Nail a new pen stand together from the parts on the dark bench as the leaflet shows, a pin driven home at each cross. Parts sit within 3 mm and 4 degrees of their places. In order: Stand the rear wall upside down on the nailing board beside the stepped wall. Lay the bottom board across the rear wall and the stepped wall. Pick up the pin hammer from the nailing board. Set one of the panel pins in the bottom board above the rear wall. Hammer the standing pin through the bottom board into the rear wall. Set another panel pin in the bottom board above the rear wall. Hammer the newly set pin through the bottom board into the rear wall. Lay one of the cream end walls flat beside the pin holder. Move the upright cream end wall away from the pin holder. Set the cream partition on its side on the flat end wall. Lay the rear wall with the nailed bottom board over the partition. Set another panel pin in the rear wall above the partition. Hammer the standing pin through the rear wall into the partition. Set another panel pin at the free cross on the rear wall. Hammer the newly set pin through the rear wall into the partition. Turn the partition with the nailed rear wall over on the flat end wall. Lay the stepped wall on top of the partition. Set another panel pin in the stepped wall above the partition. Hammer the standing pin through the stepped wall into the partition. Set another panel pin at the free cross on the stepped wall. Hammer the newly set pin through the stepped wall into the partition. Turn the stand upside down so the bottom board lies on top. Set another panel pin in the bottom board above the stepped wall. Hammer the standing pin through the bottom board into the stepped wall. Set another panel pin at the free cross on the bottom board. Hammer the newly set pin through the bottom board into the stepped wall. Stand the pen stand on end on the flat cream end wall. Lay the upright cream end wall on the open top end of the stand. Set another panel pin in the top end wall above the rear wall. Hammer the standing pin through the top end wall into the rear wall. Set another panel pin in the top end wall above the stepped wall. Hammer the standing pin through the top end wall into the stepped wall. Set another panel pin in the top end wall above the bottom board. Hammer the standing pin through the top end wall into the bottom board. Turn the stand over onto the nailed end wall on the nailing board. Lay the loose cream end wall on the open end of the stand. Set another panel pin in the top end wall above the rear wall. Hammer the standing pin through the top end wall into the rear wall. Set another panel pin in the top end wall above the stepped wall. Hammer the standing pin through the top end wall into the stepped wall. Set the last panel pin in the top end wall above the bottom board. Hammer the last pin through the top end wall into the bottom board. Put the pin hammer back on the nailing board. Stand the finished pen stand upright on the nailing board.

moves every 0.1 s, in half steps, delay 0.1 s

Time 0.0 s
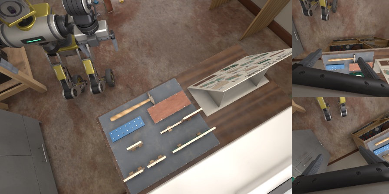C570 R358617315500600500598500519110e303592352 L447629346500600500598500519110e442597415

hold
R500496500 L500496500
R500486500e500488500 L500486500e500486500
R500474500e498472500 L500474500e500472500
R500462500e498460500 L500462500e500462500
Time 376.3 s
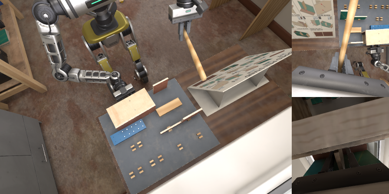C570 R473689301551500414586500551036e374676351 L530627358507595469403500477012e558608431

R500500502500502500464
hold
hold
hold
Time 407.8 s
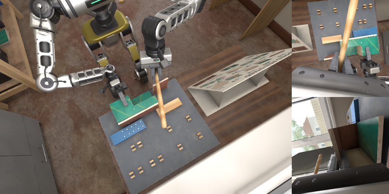C570 R465677301546501411497600500007e378650324 L501644318504595469401500489012e542611393

L439532419500506500500
L439534419500506500500
L439538421498508500500
L443546428
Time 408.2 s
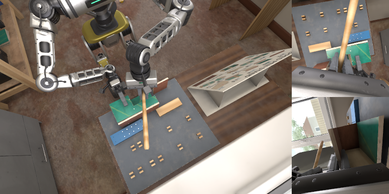C570 R465677301546501411497600500007e378650324 L487651301502595469400500494012e526613379

L448560443498504500500
L453572461
L466564474
L479544486
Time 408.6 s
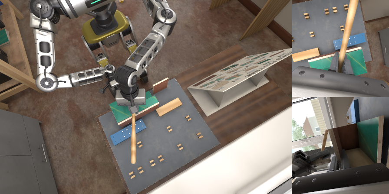C570 R465677301546501411497600500007e378650324 L477665290501595469400500497012e511617371

L491520494
hold
L500500500
hold
L502500500
L502506500
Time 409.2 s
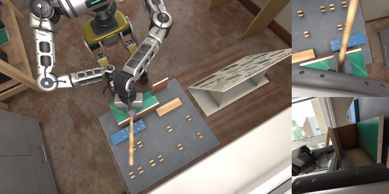C570 R465677301546501411497600500007e378650324 L475669289501595468400500497012e507620370

R500500498500498500500 L502516500
L502520500
L502520500
L502516500
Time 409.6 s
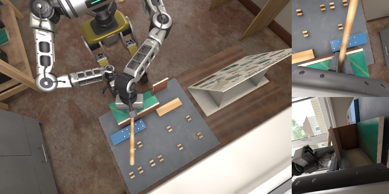C570 R465677301547501412497600500007e378649324 L475672288501595468400500497012e507622370

L500512500
L500506500
hold
hold
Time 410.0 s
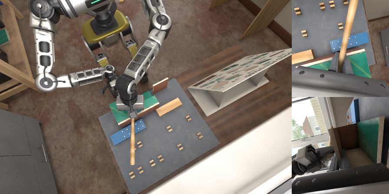C570 R465677301547501412497600500007e378649324 L475674288501595469400500497012e507623370

R500500500500500500524
hold
hold
R500500500
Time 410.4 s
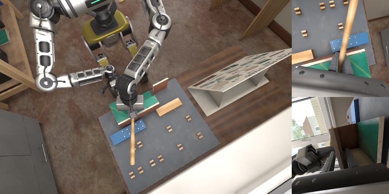C570 R465677301547501412497600500031e378649324 L475674288501595469400500497012e507623370

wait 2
R494500511
R482500532
R470500555e489510508 L500506500
R461498571e488514511
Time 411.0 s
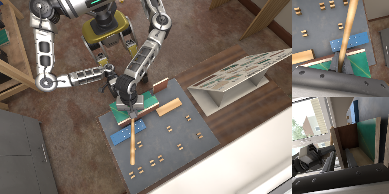C570 R464677304547502412497600500031e377650324 L475674288501595469400500497012e507623370

R446488556e471504508
R427472515e437476501
R417458474e410448498
R412454450e394428503
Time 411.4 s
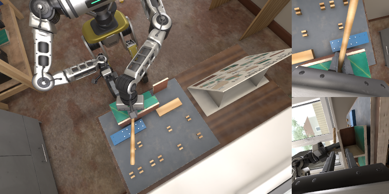C570 R452674315547502412497600500031e369650325 L475674288501595469400500497012e507623370

R415456434500500500481e393418514
R423462422
R432468414
R435472411
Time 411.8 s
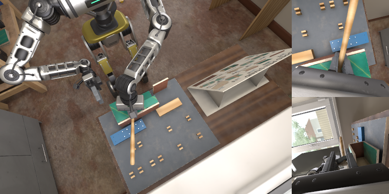C570 R435664301547502412497600501031e347633328 L475674288501595469400500497012e507623370

R443478420
R457484439
R474490462
R489496484
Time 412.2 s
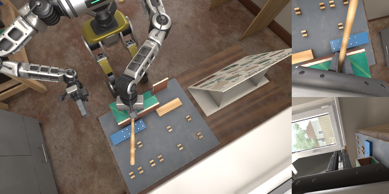C570 R423659285547502412497600500012e334623335 L475674288501595469400500497012e507623370

hold
hold
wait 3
R502502500
hold
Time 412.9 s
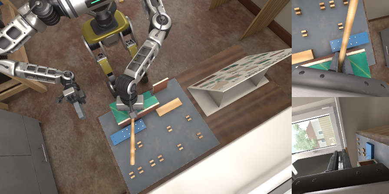C570 R421659283547502412497600500012e333622336 L475674288501595469400500497012e507623370

hold
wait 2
R505502497499498504500
R513506493496494509500
R520508490495490515500
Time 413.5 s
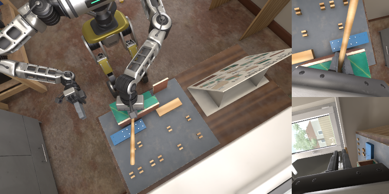C570 R422659283547502412496600500012e334622336 L475674288501595469400500497012e507623370

R529510484492486522500
R537512480489482529500
R542514477488478533500e511508492
R544516475485476538500e511510492
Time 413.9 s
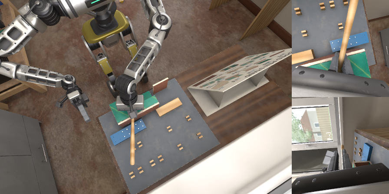C570 R428661280555505417481598493012e336623334 L475674288501595469400500497012e507623370

R546520474482472540500e514510489
R548520474478468543500e516506487
R548520474477466546500e516512489
R546516474475464546500e518512488 L500506500498502500500
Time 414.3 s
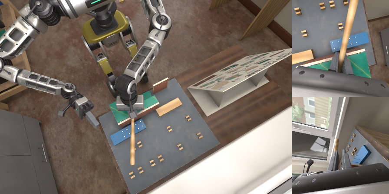C570 R438665274569513428457586474012e339625332 L475674288501595469400500497012e507623370

R542518477475460546500e520512488
R536516478472458544500e520512488
R529514482471456540500e522514487
R523510485471454537500e522512487
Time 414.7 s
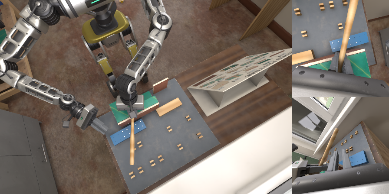C570 R447669269580526446443561444012e343628329 L475674288501595468400500498012e507623371

R516510489472454532500e520512490
R511506494471454528500e522514489
R505504497472456524500e519512492
R500500502475456519500
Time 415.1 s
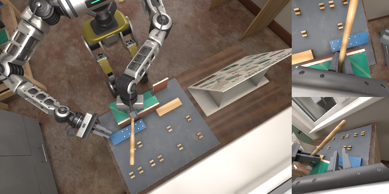C570 R451670267587537468456533417012e348631327 L475674288501595468400500498012e507623371

R497498507478458513500
R491496508479460508500
R490496510481464506500
R490494510484468503500
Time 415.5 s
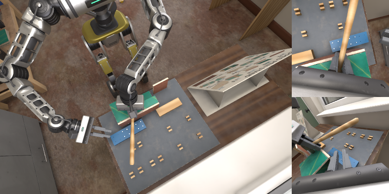C570 R450670268590542489481513403012e352633325 L475674288501595468400500498012e507623371

R492494510488472500500
R491496508489478498500e512512498
R493496506491482498500e509514502
R493498506494488499500
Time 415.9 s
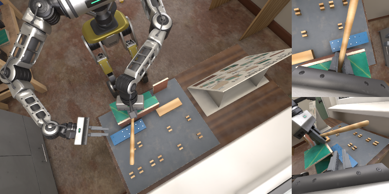C570 R448668270591542503502503400012e354634324 L475674288501595468400500498012e507623371

R496498503498494500500
hold
R502502498500500500500
hold
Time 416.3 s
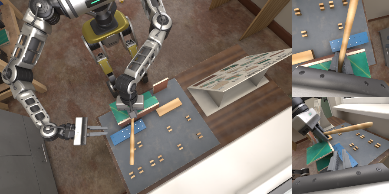C570 R447668271590542507508500400012e355635324 L475674288501595468400500498012e507623371

R500500500
R500506502
R505528503
R511556504
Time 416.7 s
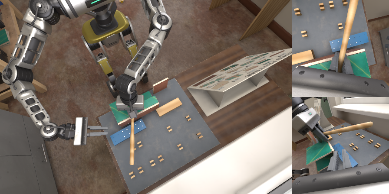C570 R447669271590542507508500400012e355636324 L475674288501595468400500498012e507623371

R516582507
R516588509
R514576509
R509552506
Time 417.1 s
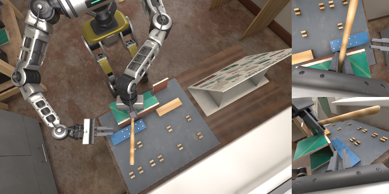C570 R450684272590542507508500400012e360643325 L475674288501595468400500498012e507623371

R504526501
hold
R500500500
hold
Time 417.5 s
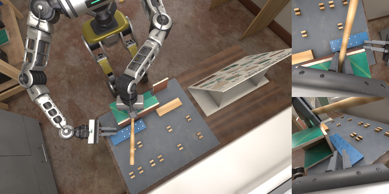C570 R451691273590542507508500400012e363646326 L475674288501595468400500498012e507623371

hold
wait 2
R500500498
hold
R500500498
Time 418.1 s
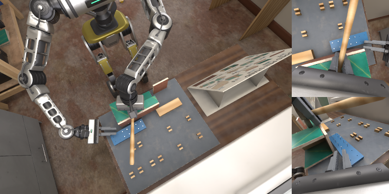C570 R451690273590542507508500400012e362646326 L475674288501595468400500498012e507623371

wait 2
R518504498
R536510499
R543514500
R535514499
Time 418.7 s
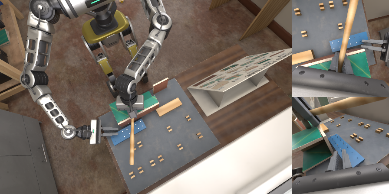C570 R455691273590542507508500400012e366647325 L475674288501595468400500498012e507623371

R520508498
hold
hold
R498502500500500500497
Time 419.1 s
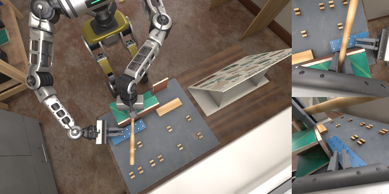C570 R460693272590542507508500400012e370648324 L475674288501595468400500498012e507623371

R500502500
R500502500502500500497
hold
R500500500500500500497
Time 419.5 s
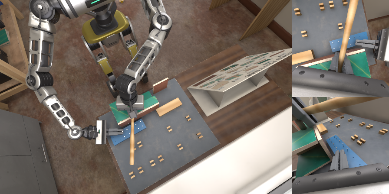C570 R459693272590542507508500400003e370648324 L475674288501595468400500498012e507623371

hold
hold
R500500500500500500506
hold
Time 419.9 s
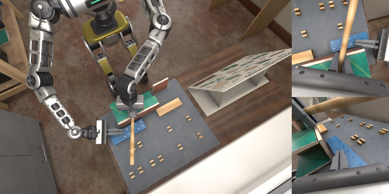C570 R459693273590542507508500400002e370648324 L475674288501595468400500498012e507623371

hold
hold
R498492498500500500506
R496484501
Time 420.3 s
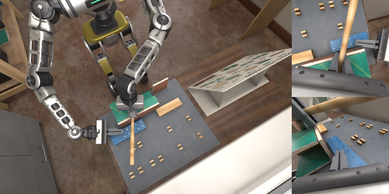C570 R459693273590542507508500400002e370648324 L475674288501595468400500498012e507623371

R493482506
R494486509
R495494507
R498502502
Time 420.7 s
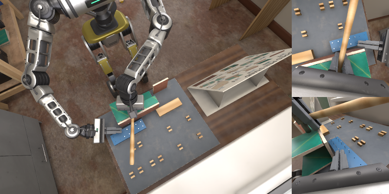C570 R458689274590542507508500400002e366646325 L475674288501595468400500498012e507623371

R500520500
R500536498
R498532500
hold
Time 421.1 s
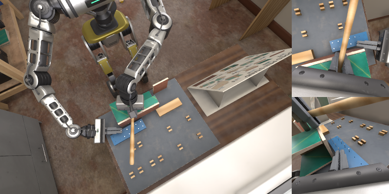C570 R458692274591541507508500400003e368648325 L475674289501595468400500498012e507623371

R496518501501500504506
R498514500501500504490
hold
hold
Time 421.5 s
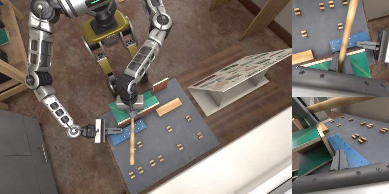C570 R458693274591541507508500400001e368649325 L475674288501595468400500498012e507623371

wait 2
R500488500
R500466500
R500438498500498500500
R498424500500494500500
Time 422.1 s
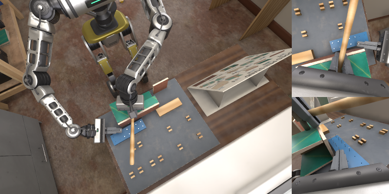C570 R458690274590542507508500400001e366647325 L475674288501595468400500498012e507623371

R497410505500490500500e479452486
R498404519500488502500
R502426553500484500500
R510460588500480500500
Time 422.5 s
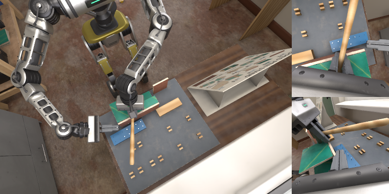C570 R457672275590543512514500401001e361638322 L475674288500595468400500498012e507623371

R514490607502480500500
R518506609502482500500
R528518598500486500500
R537520580500490500500
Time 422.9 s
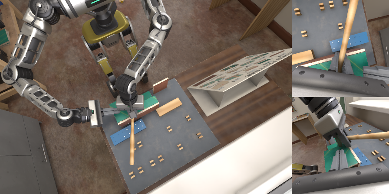C570 R460667296587543525527500404001e354636325 L475674288501595468400500498012e507623371

R540520555
R535518532500496500500
R521510514
hold
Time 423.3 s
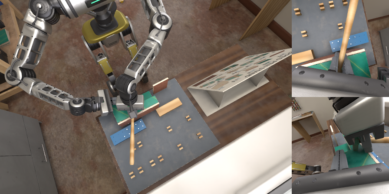C570 R468671309586543529532500405001e356638325 L475674288501595468400500498012e507623371

hold
R502506502502500498500
R503512504
R501512504
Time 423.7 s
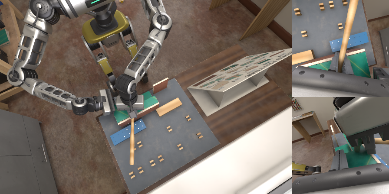C570 R469673310586542529532500405001e357639325 L475674288501595468400500498012e507623371

R500508500
hold
hold
hold
L502488500
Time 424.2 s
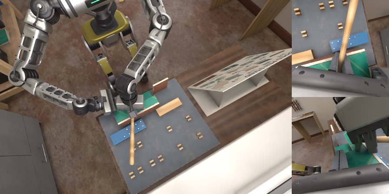C570 R469673310586541529532500405001e357640325 L475674288501595468400500498012e507623371

L502466500
R500506498 L498438502
L494426511
L487440537
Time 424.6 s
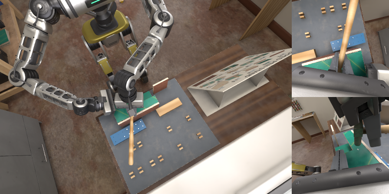C570 R469673310586541530532500405001e357640325 L475666289500595468400500498012e508620371

L479466557
L479484555500500498500
L484492540
L492498522
